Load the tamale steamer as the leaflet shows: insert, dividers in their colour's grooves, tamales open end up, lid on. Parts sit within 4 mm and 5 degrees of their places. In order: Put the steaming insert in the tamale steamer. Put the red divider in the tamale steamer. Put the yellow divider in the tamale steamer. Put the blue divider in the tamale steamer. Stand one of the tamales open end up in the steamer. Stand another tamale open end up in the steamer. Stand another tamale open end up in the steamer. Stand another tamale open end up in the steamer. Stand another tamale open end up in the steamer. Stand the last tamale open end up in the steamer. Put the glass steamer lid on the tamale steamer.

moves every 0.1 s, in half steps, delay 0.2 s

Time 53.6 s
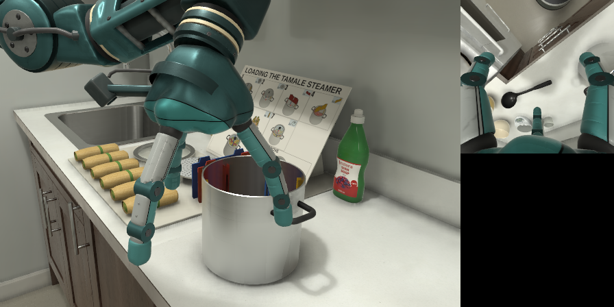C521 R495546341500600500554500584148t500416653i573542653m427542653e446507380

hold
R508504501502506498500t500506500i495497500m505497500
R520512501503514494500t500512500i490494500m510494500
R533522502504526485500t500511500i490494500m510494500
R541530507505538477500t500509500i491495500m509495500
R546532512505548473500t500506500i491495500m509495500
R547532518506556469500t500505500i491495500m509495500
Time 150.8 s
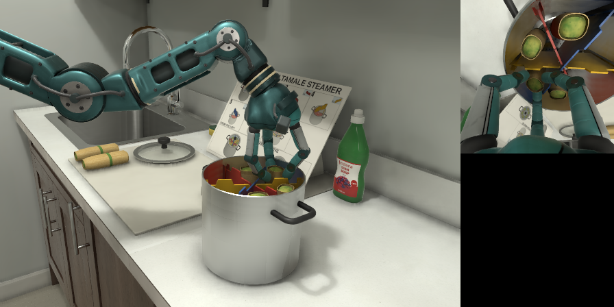C521 R523569421509599504409507541028t500474652i515509651m480512652e439534423

R498480500t500495500i506504500m496502500
R500464500t500494500i510506501m494504500
R500442500t500496501i510506501
R487436508499496494500t500498501m496502501
R465450523496490484500
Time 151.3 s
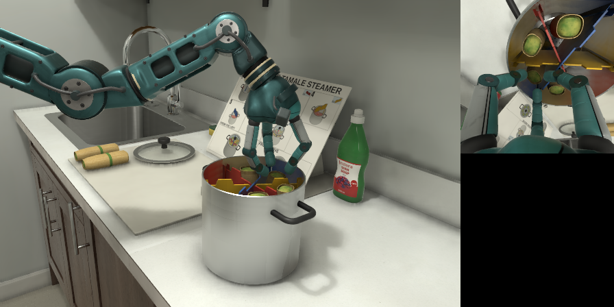C521 R523563421509599504409507541040t500469652i522513652m475514652e441531423

R439470542493488479500
R419488555491486479500
R404502565491484481500
R396514570493484481500i501500500
R391522573493484481500
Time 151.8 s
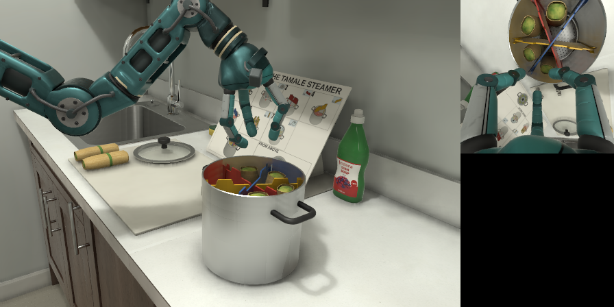C521 R509553430525597501408524531047t500468653i527516652m472516653e429549430

R387526573494484483500
R387528573496484482500
R387530573496482484500
R386532571496482484500
R388532571498482484500
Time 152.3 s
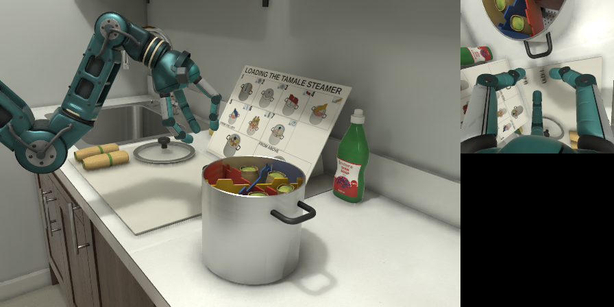C521 R481559450543590501411542516048t500468653i528516652m472516653e402570438

R388532569498480486500
R386530569498480486500
R386532567500478486500
R388532567502476486500
R390532565502476486500
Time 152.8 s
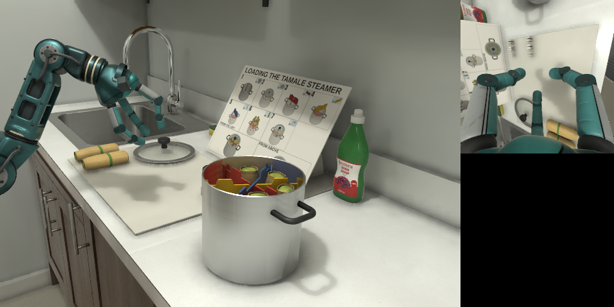C521 R451566469555583508417556500048t500468653i528516652m472516653e374580432

R389534563502474486500
R389536563502472486500
R391536563502470484500
R395540562504468483500
R399546562506468481500
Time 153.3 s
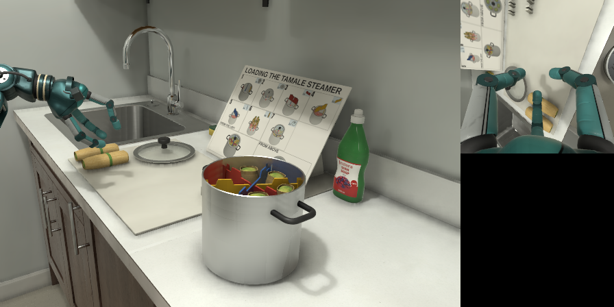C521 R422574486563574523428567482048t500468653i528516652m472516653e362582416

R413552558505468479500
R433558555505468479500
R461558543504474483500
R492550529503484490500
R506534515
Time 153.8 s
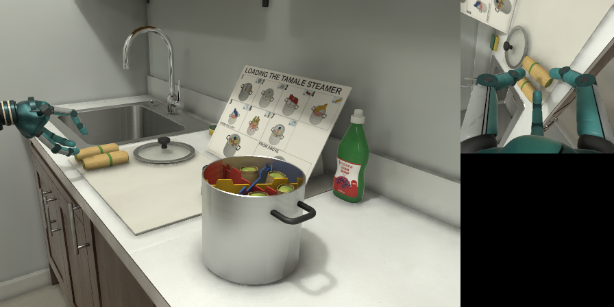C521 R400587502567560544449580468048t500468653i528516652m472516653e364581408

R505516505
hold
R500500500500498500500
hold
hold
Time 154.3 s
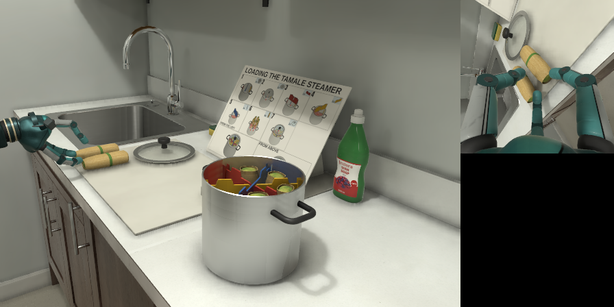C521 R400592505567557547453582467048t500468653i528516652m472516653e364581407

R507512505
R515524508
R518530512500498500500
R518530512
R515528510
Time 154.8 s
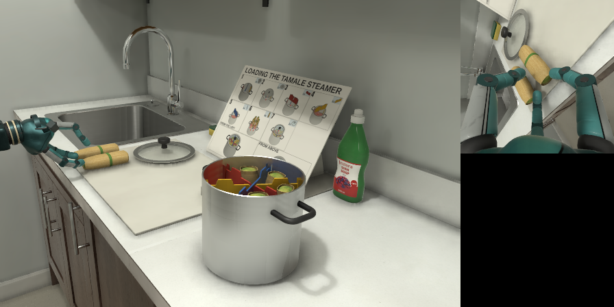C521 R402596506567557548454582466048t500468653i528516652m472516653e363581408

R511524509
R507514505
hold
Rm499501500
hold
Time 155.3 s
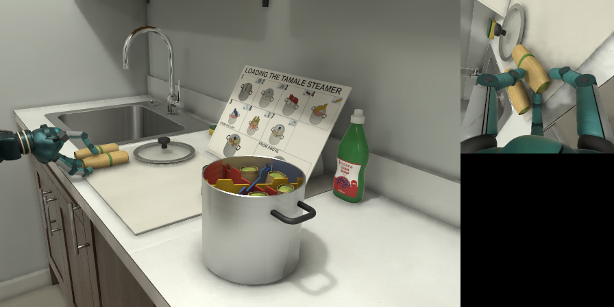C521 R405601509566557548454582466047t500468653i528516652m473516653e363581409

Rt500503500i498499501m502499500
Rt500505500i497498500m504498500
Rt500505500i496498500
Rt500505500i496498500m504498500
Rt500505500i496498500m504498500
Rt500505500i496498500m504498500
Rt500502499i497498499m503498499
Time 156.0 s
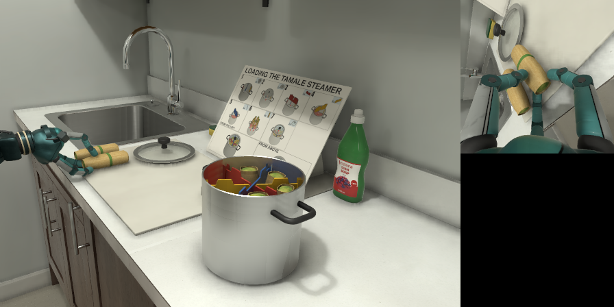C521 R405602509566557548454582466037t500474653i524514652m477514653e363581409

Rt500506497i492495496m509495496
Rt500511495i486492493m514492493
Rt500512495i485491493m515491492
R500496500
R502484502t500510496
R504472503m514492494
R507460507
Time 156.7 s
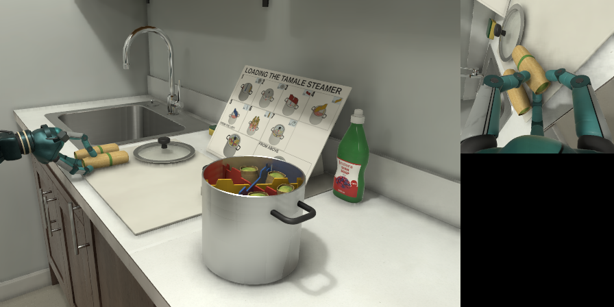C521 R405600509566557548454582466031t500478651i521512652m479512652e363581409

R509454509t500507497
R511458509t500505498i485492493m515492493
R509468507i485492493m515492493
R504482503t500503499i485493493m515493493
Ri485493493m515493493
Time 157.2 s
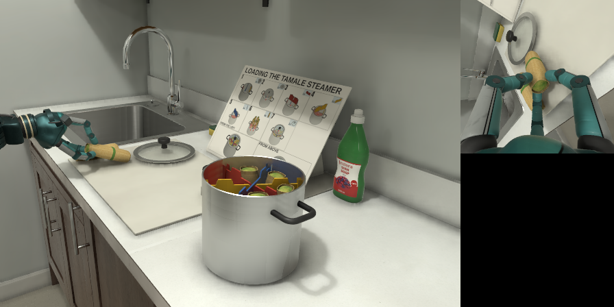C521 R408590511566558548454582466027t500482650i521512652m480512652e362582412

Ri485493493m515493493
Ri485494493m515494493
Ri485494493m515494493
Ri485494493m515494493
Ri485494493m515494493
Ri485494493m515494493
Ri484495493m516495493
R500500500i484495493m516495493
Ri484495493m516495493
Rt500503499i484495493m516495493
R504496503497500504500t500508496i478491488m522492488
R513488508490502513500t500510495i476490487m524491487
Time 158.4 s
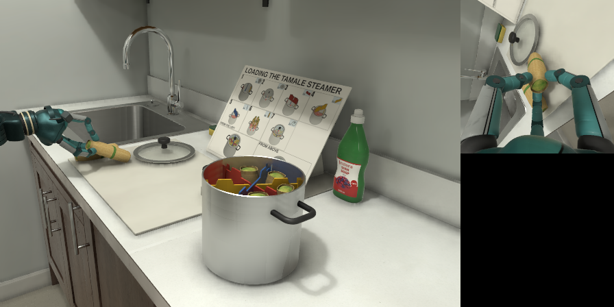C521 R408590511566558548454582466027t500482650i520512651m480512651e362582412

R520480514485502522500i475490487m525491487
R525474519480500529500i475491487m525491487
R527470523476500533500i475491487m525491487
R529470522476500533500i475491487m525491487
R529472522476498533500t500508496i475491486m525491486
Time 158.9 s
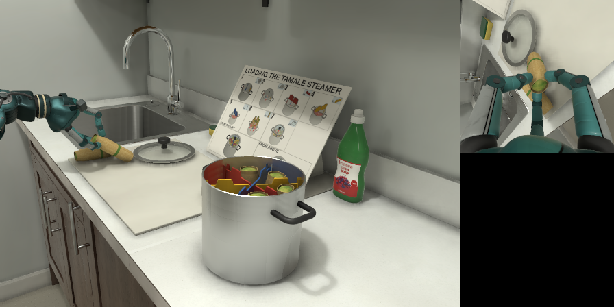C521 R413585514552577537437564455026t500483650i520512651m480511651e363582427

R529472520474498534500i475491486m525491486
R534468512476504535500i475491486m525491486
R546458494479512539500i475491486m525491486
R563452472483518537500i474491486m525491486
R582448449488522532500t500508497i474491486m526491487
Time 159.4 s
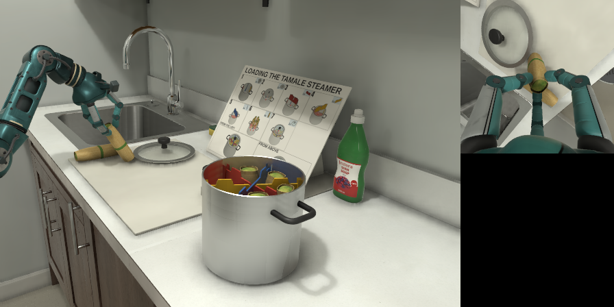C521 R421577517524596518420529448026t500483650i520511651m480511651e376573454

R594452435495522527500i474491486m526492487
R601454428498522518500i474491486m526492486
R603458422500522512500i474491485m526492486
R600460420503522508500i474492485m526492486
R600460420503520506500t500507497i474492486m526492486
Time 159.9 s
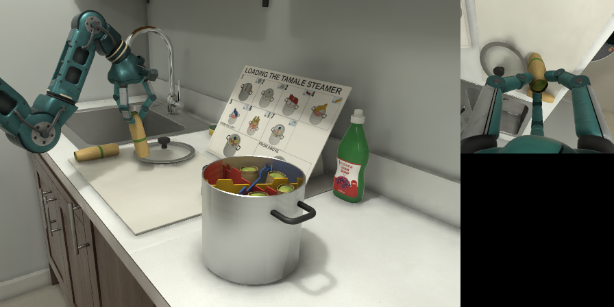C521 R446565500504599510407508464026t500483650i520511651m480511651e400562459

R600460418503520504500i474492486m526492486
R598458415503522504500i474492486m527492486
R595458411502522502500i474492486m527492486
R591456409502522502500i474492486m527492486
R585454408503522504500i474492486m527492486
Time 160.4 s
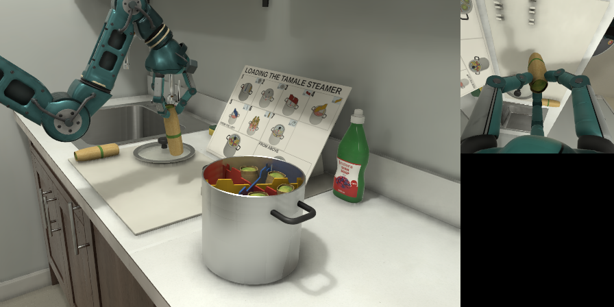C521 R472554477501599513402504483026t500482650i520511651m480511651e420551449

R580450405501522506500i474492486m527492486
R574448402499522506500i474492486m527492486
R567448398499524506500t500506497i473492486m527492485
R559448397497526508500i473492486m527492485
R550450392495528509500i473493486m527492485
